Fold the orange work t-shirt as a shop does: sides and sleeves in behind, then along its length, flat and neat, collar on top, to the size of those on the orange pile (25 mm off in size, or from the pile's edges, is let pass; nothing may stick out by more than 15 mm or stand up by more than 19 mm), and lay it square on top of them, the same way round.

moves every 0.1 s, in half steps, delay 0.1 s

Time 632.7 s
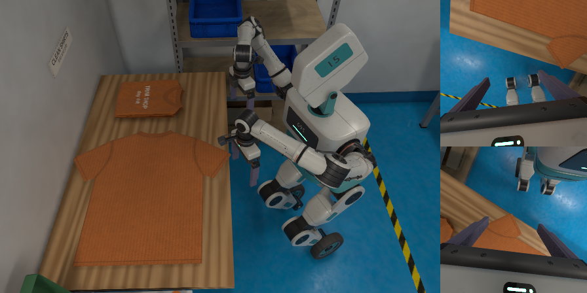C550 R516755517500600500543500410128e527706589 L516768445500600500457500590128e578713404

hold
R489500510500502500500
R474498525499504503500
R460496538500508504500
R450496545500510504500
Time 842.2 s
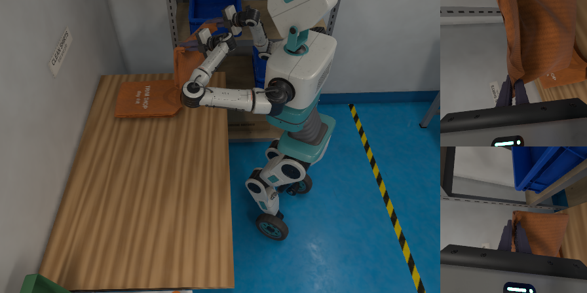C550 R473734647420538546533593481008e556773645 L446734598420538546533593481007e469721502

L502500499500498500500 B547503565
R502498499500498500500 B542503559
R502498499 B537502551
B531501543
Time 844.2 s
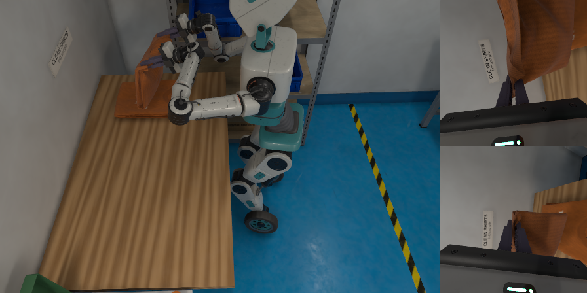C550 R421734620410538520537593492008e495773643 L409734566410538519537592492007e458721480

hold
hold
hold
hold
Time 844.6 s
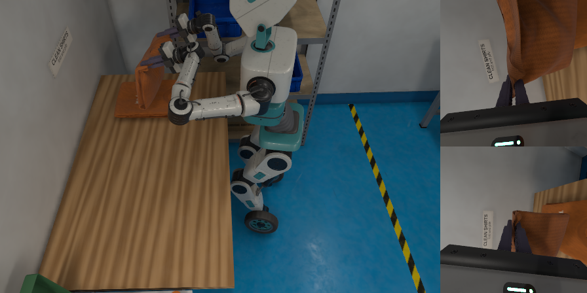C550 R421734620410538520537593492008e495773643 L409734566410538519537592492007e458721480

hold
hold
hold
hold
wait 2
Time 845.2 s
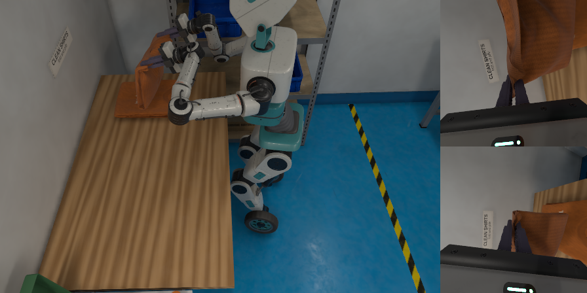C550 R421734620410538520537593492008e495773643 L409734566410538519537592492007e458721480

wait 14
R486502504500498500500 L490502502501498502500
R472504506501496502500 L479504507501496502500
R465508510501494502500 L472508511501494502500
R461508511499494503500 L468506513501494502500
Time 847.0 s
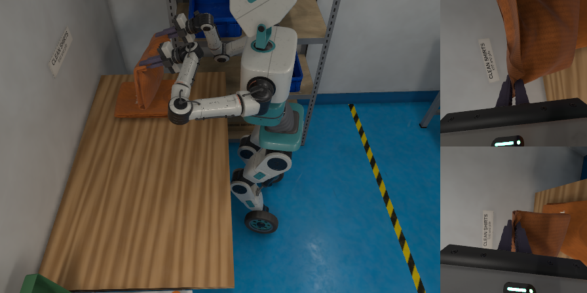C550 R418734621409537518537593493008e496774643 L407735567409537518537593493007e457722481

R457508511500494504500 L465506514499496503500
R453508513502494504500 L462508513499496503500
R449510513501494502500 L458510515502494504500
R445508515499494503500 L457510516502494504500
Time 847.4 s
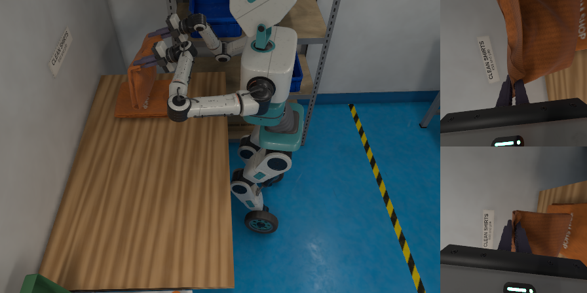C550 R408737624408536514535593495008e498775646 L399737570408536514536593494007e456723486

R443510515499494503500 L457510518501496502500
R441510516502496504500 L456510518501496502500
R441510516502496504500 L453510517502494504500
R443510515500494504500 L453510517502494504500e496498530
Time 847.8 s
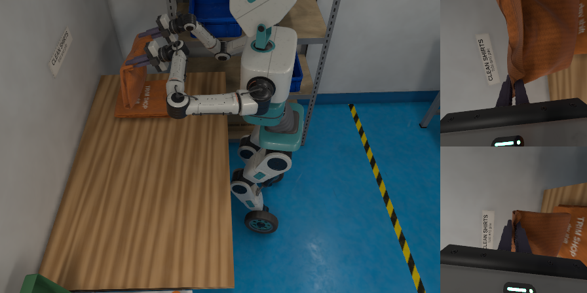C550 R395739628407534511534594496008e497774647 L389739574407535510534594496007e455725492

R443508515499494503500 L455510517499496503500e497500528
R442508514501494502500 L457508518499496503500e497504532
R444510513502494504500 L457510518501496502500
R447510514500494504500 L459510517502494504500
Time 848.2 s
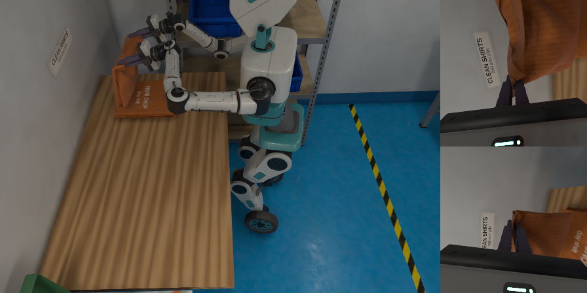C550 R382741631406533507533594497008e496771648 L379741578406533506533594497007e454726500

R451508514499494503500 L460510514502494504500
R453506513501496502500 L462506513501496502500
R459506510502496504500 L468506513501496502500
R464506508502494504500 L472506511502496504500
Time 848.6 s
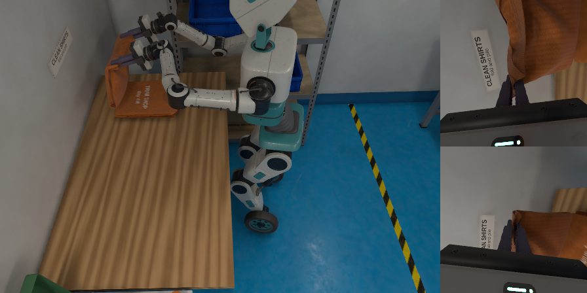C550 R370744635405532503532595499008e493767648 L369744581405531503531595499007e454727507

R468506506499494503500 L476504509500494504500
R474502506499494503500 L481504507
R486500504 L491502504501498502500
hold
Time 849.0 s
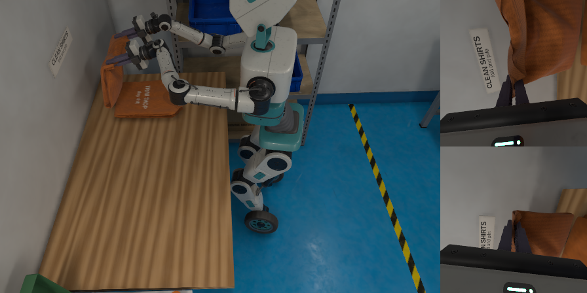C550 R363745636404530499530596500008e491763647 L364745584404530499530596500007e455729514

hold
hold
hold
R502500499
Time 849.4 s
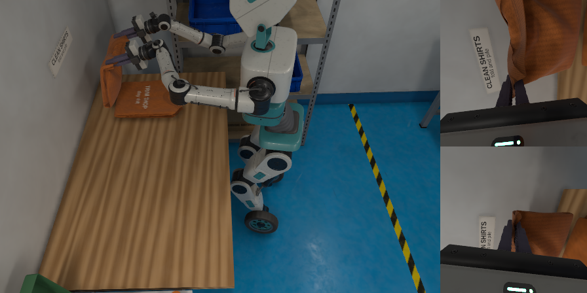C550 R363745637404529498529596500008e491763647 L364745584404529499529596500007e455729514

R504500498
hold
hold
hold
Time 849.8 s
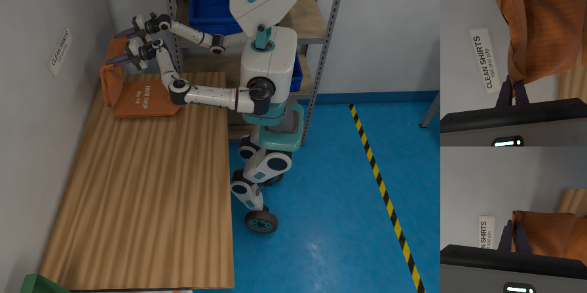C550 R363745636404529498529596500008e491763648 L364745584404529499529596500007e455729514

hold
hold
hold
R504506500 L503506501
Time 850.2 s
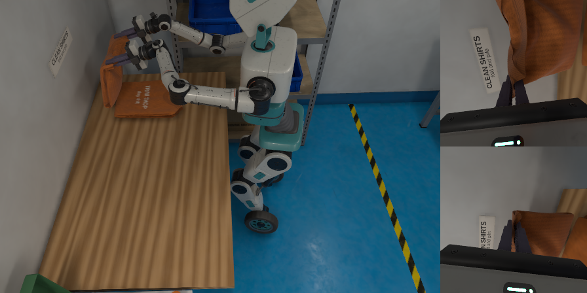C550 R363745636404529498529596500008e491763648 L364745584404529499529596500007e455729514

R507514501 L507514501
R509520500502500499500 L509520500501500497500
R511522499 L512522501
R512522501 L514524502
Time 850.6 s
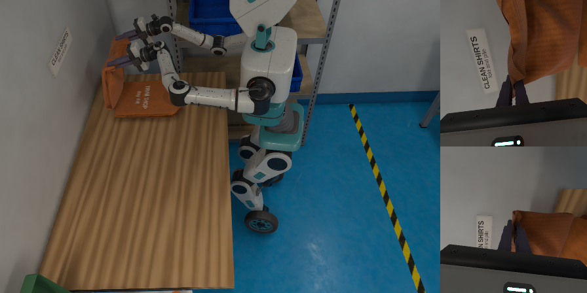C550 R365748636405530499530595501008e493766648 L365748584405530499530595500007e455730514

R513524500e511524495 L513526500
R515524500499500498500e512522497 L515526500
R515524500 L515524500501498497500
R519524502501500497500 L518524501
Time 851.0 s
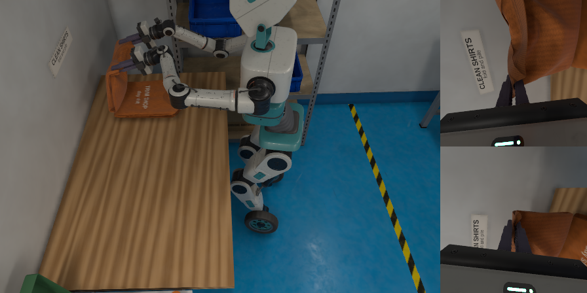C550 R368754637405531499531595500008e496770648 L368754584405530499530595500007e455733513

R521524501501500497500 L522524501500500496500
R522522501501500497500 L524522500
R527522501501500497500 L527522501501500497500
R529524502500500496500 L529524502500500496500e499502498
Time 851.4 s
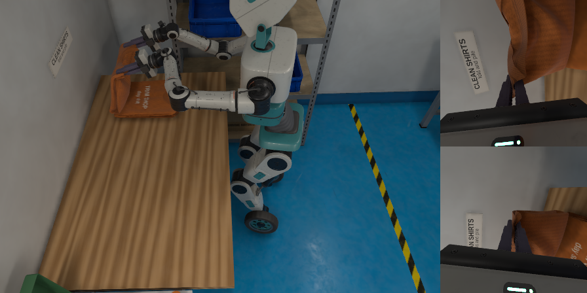C550 R373759637405533499533595501008e499775650 L373759584406533499533594501007e455735512

R531524501500500496500 L531524501
R531522501500500496500 L531522501500500496500
R531524501500500496500 L531524501
R533526500 L531524501500498496500
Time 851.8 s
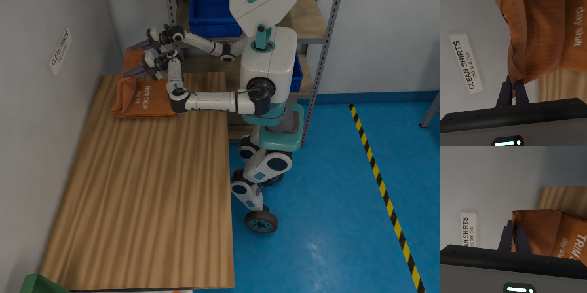C550 R380764637406535499535594501008e504779652 L380764584407536499536593500007e454737511

R531526501501500497500 L533526500500498496500
R531528501500500496500 L534528502
R533532500 L531532501501500497500
R534534502501498497500 L533534500
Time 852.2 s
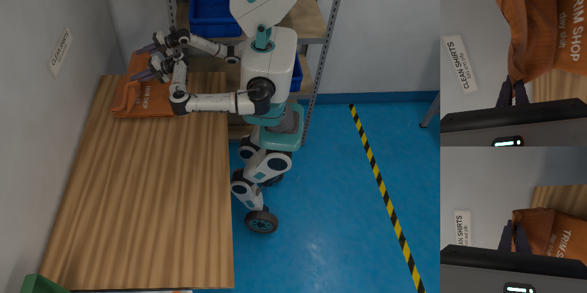C550 R387770637407538499538593500008e510784654 L388771584407538499538593501007e455740510

R534534502501500497500 L536536501500500496500
R536536501500500496500 L536536501
R536536501 L536536501501500497500
R531534501501500497500 L533534500501500497500
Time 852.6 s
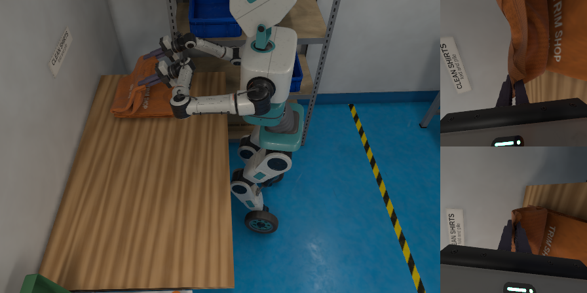C550 R396779637408540499540592501008e520790657 L397780584408540499540592501007e455745510

R529530500501500497500e530518499 L529530502500500496500e502510504
R524526500500500496500e526514499 L524526500e503506505
R520522500 L520520500501498497500
R512512501 L512512501
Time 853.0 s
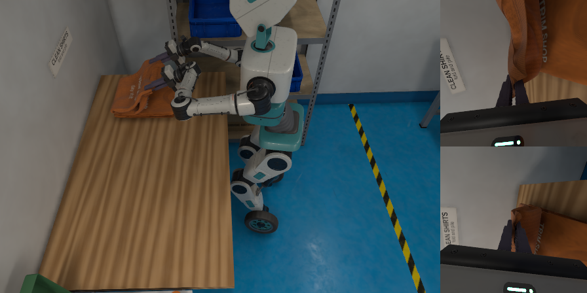C550 R401785637409542499542591501008e525792656 L402785584409542499542591501007e456747511

hold
hold
hold
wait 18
Re499504494
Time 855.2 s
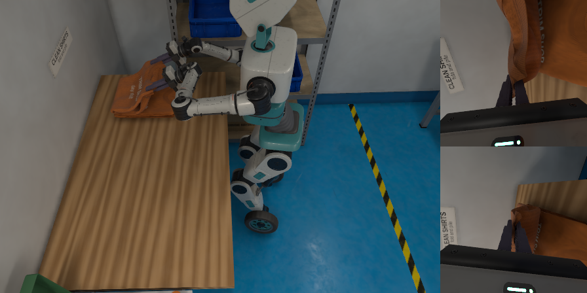C550 R402786637409542499542591501008e527793657 L403786584409542498542591501007e456748511

Re498514472
Re498522453
Re496524444
Re496522444
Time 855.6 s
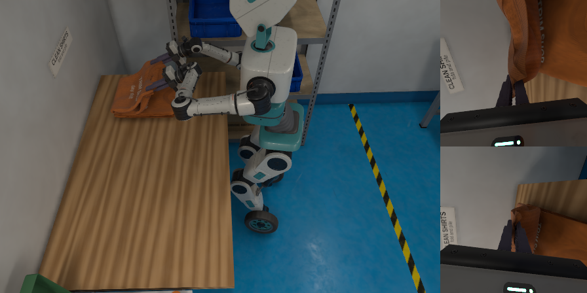C550 R402786637409542499542591501008e526796651 L403786584409542498542591501007e456748511

Re498512461
R500500500
hold
hold
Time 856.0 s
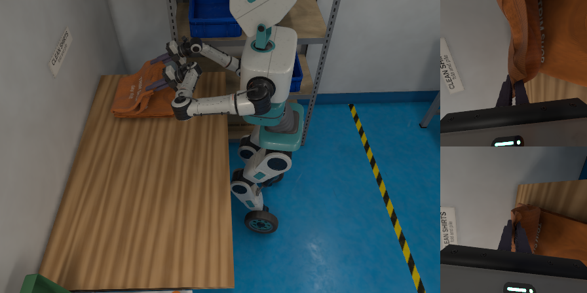C550 R402786637409542499542591501008e526799643 L403786584409542498542591501007e456748511

hold
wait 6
R509510500499500498500 L508512498
R518522501 L517522499499502498500
R522530501501500497500 L524530500
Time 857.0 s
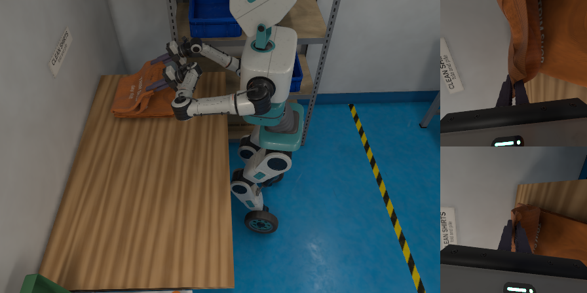C550 R403787637409542499542591501008e527799643 L403787584410543498543590501007e456749511

R527534501500498496500 L527534501501500497500
R529536500 L529538502501500497500
R529538500499500498500 L529538502501500497500
R529536500498500496500e536514492 L529538500500500496500
